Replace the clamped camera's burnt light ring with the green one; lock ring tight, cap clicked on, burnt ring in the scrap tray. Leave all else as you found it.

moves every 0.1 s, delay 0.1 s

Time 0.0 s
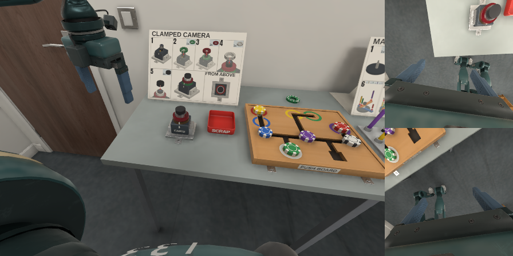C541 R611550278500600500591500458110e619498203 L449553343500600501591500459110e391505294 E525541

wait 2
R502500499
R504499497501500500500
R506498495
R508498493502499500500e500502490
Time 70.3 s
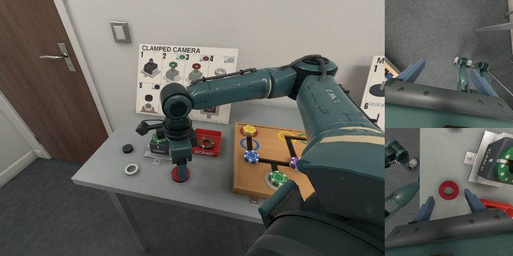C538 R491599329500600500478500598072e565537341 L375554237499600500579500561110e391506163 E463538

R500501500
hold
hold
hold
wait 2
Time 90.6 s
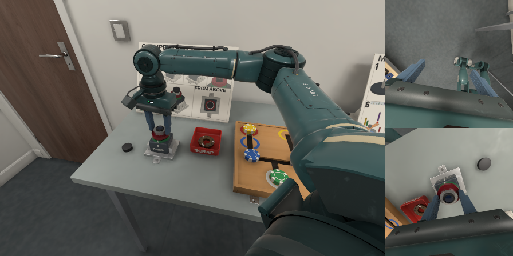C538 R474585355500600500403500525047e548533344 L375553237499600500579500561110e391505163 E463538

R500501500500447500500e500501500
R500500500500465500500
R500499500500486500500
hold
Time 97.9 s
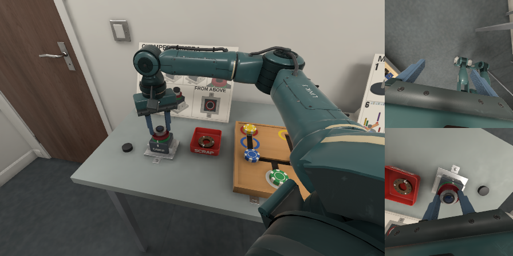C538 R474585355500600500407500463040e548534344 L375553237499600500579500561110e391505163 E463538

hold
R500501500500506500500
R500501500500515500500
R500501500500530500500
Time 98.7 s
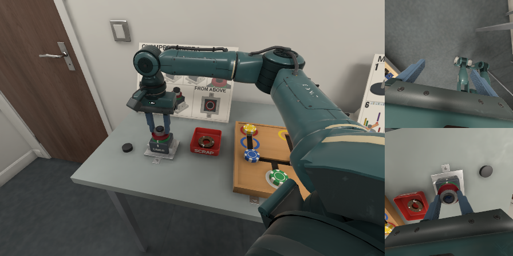C538 R474585355500600500401500517039e548534344 L375553237499600500579500561110e391505163 E463538

R500501500500554500500
R500501500500554500500e499497500
R500501500500555500500
R500501500500555500500
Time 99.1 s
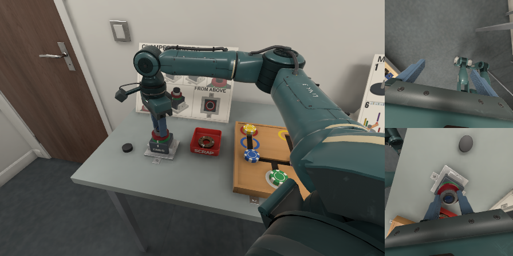C538 R474586355500600500454500589039e548534344 L375553237499600500579500561110e391506163 E463538

R500501500500555500500e501496499
R500501500500554499500
R500501500500554499500
R500501500501554500500
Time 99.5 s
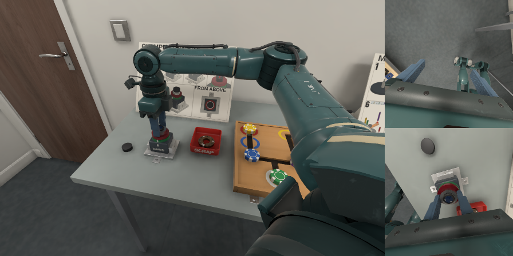C538 R474585355500600499535501594039e548531344 L375552237499600500579500561110e391505163 E463538

R500501500501554500500e500498500
R500501500500554500500
R500501500500554500500e499497500
R500501500500554499500
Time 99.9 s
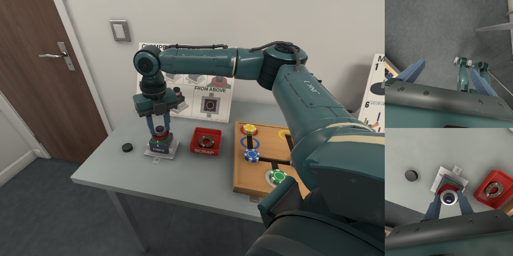C538 R474585355500600500593501538039e548532344 L375553237499600500579500561110e391505163 E463538

R500501500500554499500e500495499
R500501500500554499500
R500501500500555499500
R500501500500554499500
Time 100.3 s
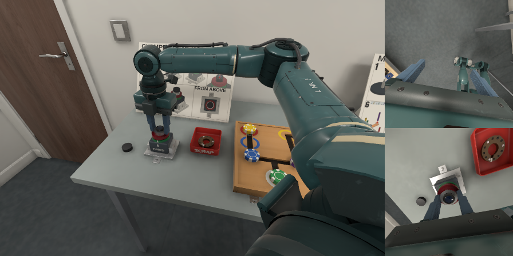C538 R474585355500600500591500458039e548530344 L375553237499600500579500561110e391505163 E463538

R500501500500552499500e498497500
R500501500500536500500
R500501500500515500500
hold
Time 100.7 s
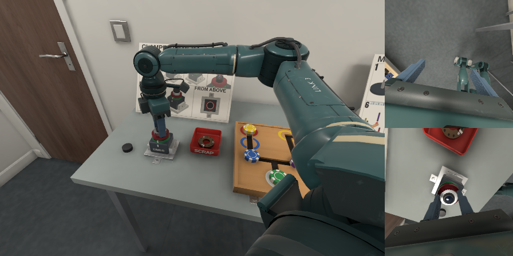C538 R474586355500600500541500409039e548529344 L375553237499600500579500561110e391505163 E463538

hold
R500500500500499500510
R500500500500499500508
hold
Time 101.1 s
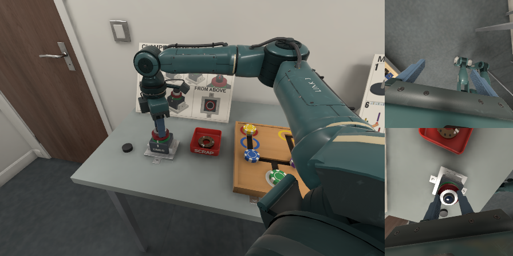C538 R474586355500600500538500408043e548529344 L375553237499600500579500561110e391505163 E463538

R500500500
hold
R500500500500494500500
R500500500500485500500
R500499500500471500500
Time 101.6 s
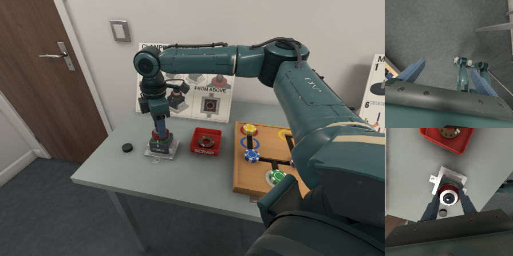C538 R474586355500600500540500408047e548529344 L375553237499600500579500561110e391505163 E463538

R500499500500458500500e499500500
R500500500500451500500
R499500500500448500500
R500500500500448500500e500501500
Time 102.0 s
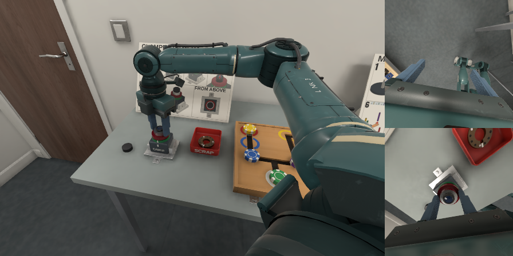C538 R474585355500600500585500447047e548530344 L375553237499600500579500561110e391505163 E463538

R500500500500449500500
R500500500500449500500
R500501500500448500500
R500501500499449500500e500499500
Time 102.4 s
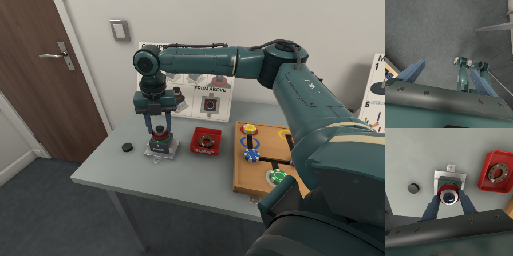C538 R474585355500600500597500523047e548531344 L375552237499600500579500561110e391505163 E463538

R500500500499449500500
R500499500500449500500
R500500500500450500500
R500500500500448500500
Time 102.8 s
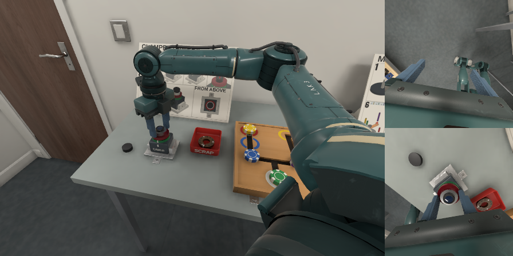C538 R474585355500600499554501584047e548532344 L375553237499600500579500561110e391505163 E463538

R500501500500449500500e500500500
R500500500500449500500
R500499500500449500500
R500500500500448500500
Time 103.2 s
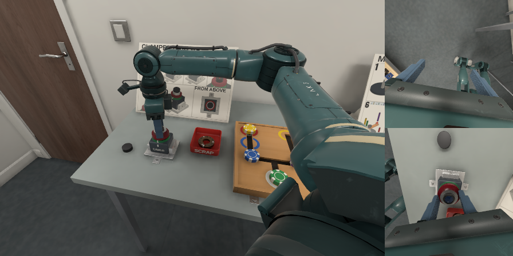C538 R474585355500600499488501599047e548533344 L375553237499600500579500561110e391505163 E463538

R500500501500449500500e500500500
R500500500500450500500
R500500500500449500500
R500501500500448500500
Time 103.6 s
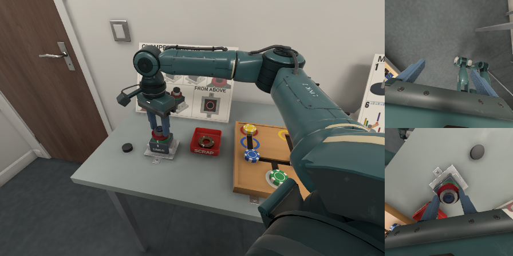C538 R474585355500600500416500555047e548534344 L375553237499600500579500561110e391505163 E463538

R500500500500449500500e500501500
R500500500500448500500
R500500500500448500500e500500500
R500500500499450500500
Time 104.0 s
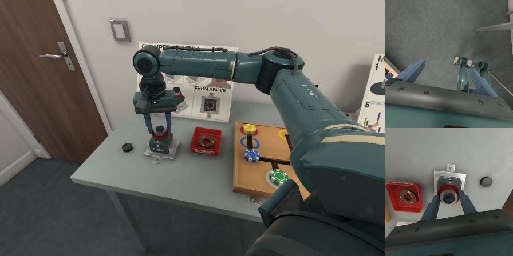C538 R474585355500600500401500489047e548535344 L375553237499600500579500561110e391505163 E463538

R500500500499451500500
R500500500500466500500
R500500500500487500500
hold
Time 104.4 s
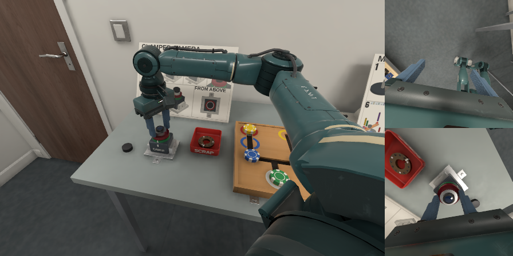C538 R474585355500600500436500423047e548535344 L375553237499600500579500561110e391505163 E463538

R500500500500500500480
hold
hold
hold
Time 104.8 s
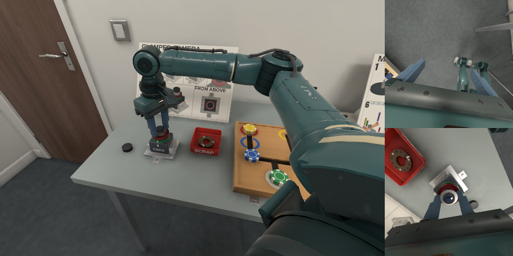C538 R474585355500600500438500421039e548536344 L375553237499600500579500561110e391505163 E463538

hold
R500501500500507501500e500498500
R500501500500515500500
R500501500500530500500
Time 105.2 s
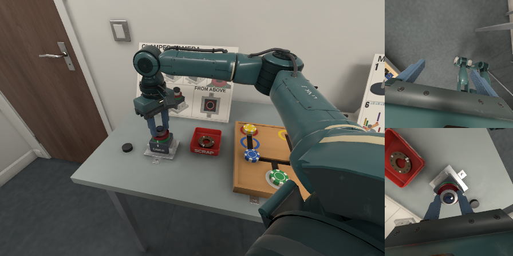C538 R474585355500600500435500424039e548535344 L375553237499600500579500561110e391505163 E463538

R500501500500545500500e500499500
R500501500500553500500
R500501500500554500500e499498500
R500501500501553500500
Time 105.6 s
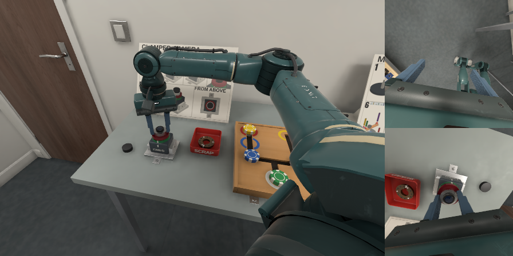C538 R474586355500600499401500485039e548535344 L375553237499600500579500561110e391506163 E463538

R500501500501554500500
R500501500500555500500e499498500
R500501500500555500500
R500501500500554500500e499497500
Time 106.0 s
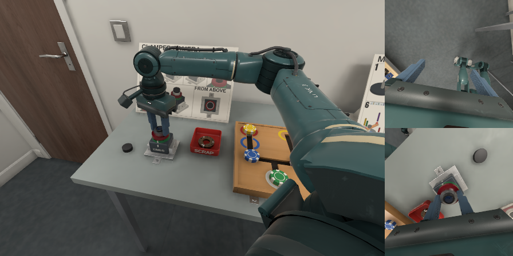C538 R474586355500600500416500554039e548534344 L375553237499600500579500561110e391506163 E463538

R500501500500554500500
R500501500500554500500
R500501500500555500500e501496499
R500501500500555500500
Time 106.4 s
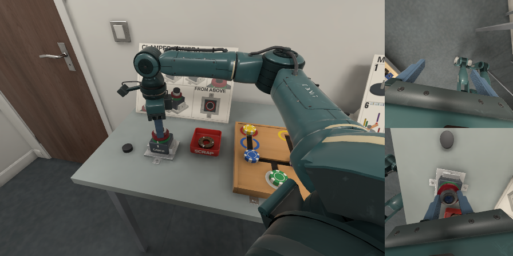C538 R474586355500600500493500600039e548534344 L375553237499600500579500561110e391506163 E463538

R500501500500554500500
R500501500500554500500
R500501500500553499500e498497500
R500501500500554499500
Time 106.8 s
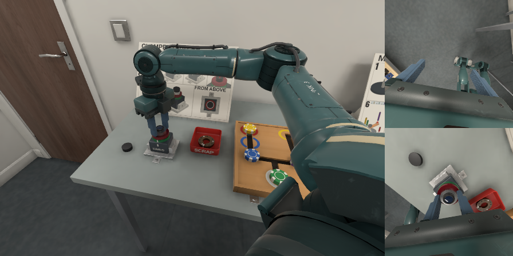C538 R474585355500600499568501573039e548532344 L375552237499600500579500561110e391505163 E463538

R500501500501555500500
R500501500501554500500e499497500
R500501500500554499500
R500501500500548499500
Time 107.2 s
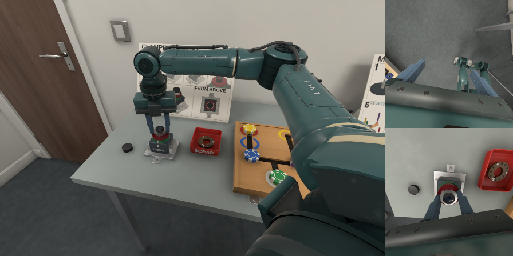C538 R474586355500600500600500510039e548531344 L375553237499600500579500561110e391505163 E463538

R500500500500539500500e501495499
R500500500500532500500
R500500500500524500500
R500500500500516500500
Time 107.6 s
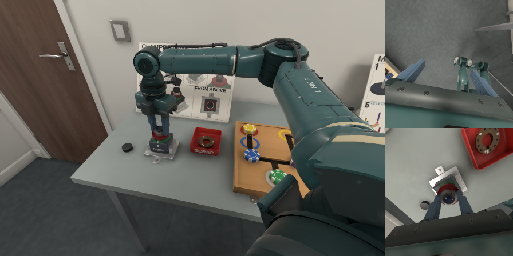C538 R474586355500600499588500452038e548530344 L375553237499600500579500561110e391505163 E463538

hold
hold
R500500501500501500518
hold
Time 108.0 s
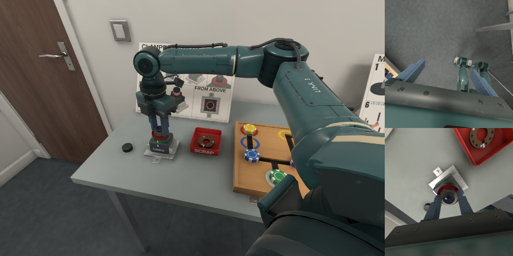C538 R474586355500600499581500441038e548530344 L375553237499600500579500561110e391505163 E463538

hold
hold
R500499499
R500492499
